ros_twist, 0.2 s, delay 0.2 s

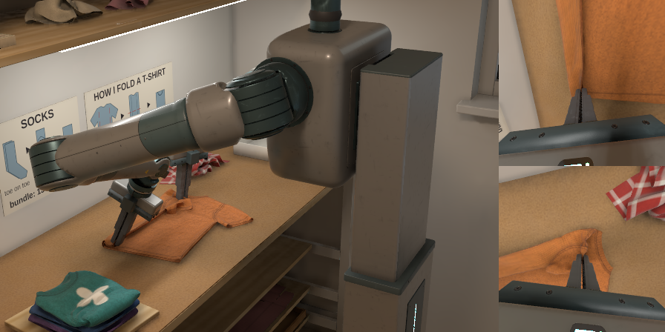R 599 -234 29, 14 0 -99, -32 -95 -4, 4. L 590 68 25, 43 7 -90, -89 -14 -44, 3. Base. Camera -535 1322 892, 47 -80 -37, -87 -50 -1

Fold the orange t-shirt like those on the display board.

right_twist: {linear: {x: 0.000, y: 0.000, z: 0.000}, angular: {x: 0.00, y: 0.00, z: 0.00}}
right_gripper: {position: 0.006}
left_twist: {linear: {x: 0.000, y: 0.000, z: 0.000}, angular: {x: 0.00, y: 0.00, z: 0.00}}
left_gripper: {position: 0.005}
cmd_vel: {linear: {x: 0.000, y: 0.000}, angular: {z: 0.00}}
